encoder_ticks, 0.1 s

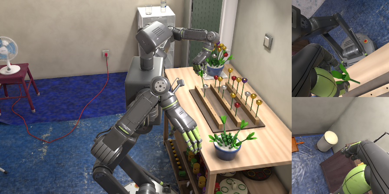R joints 91 113 -33 129 -82 112 -132, 200 -459 434, -1 -1 -100, 82 -57 0, 96, tips 15 -12 123, 21 106 124, 4 106 125, -13 107 122, -28 104 102. L joints 136 78 -126 111 128 -106 -129, 311 357 285, 24 -9 -97, 92 33 20, 9, tips 15 -29 124, 15 -63 125, 7 -44 64, -10 -41 58, -22 -41 53. Torso joints 450. Base. Camera 157 -1307 1149, -9 84 -53, 99 10 -2
3089,3331,1676,3514,1117,3326,542,96,15,-12,123,21,106,124,4,106,125,-13,107,122,-28,104,102,3601,2934,618,3309,3500,845,586,9,15,-29,124,15,-63,125,7,-44,64,-10,-41,58,-22,-41,53,450,0,0,2048

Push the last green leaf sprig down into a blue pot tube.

3087,3329,1680,3512,1117,3328,543,96,15,-12,123,21,106,124,4,106,125,-13,107,122,-28,104,102,3607,2908,628,3406,3529,954,663,0,16,-35,122,16,-56,123,7,-44,64,-10,-41,58,-21,-40,53,449,0,0,2048
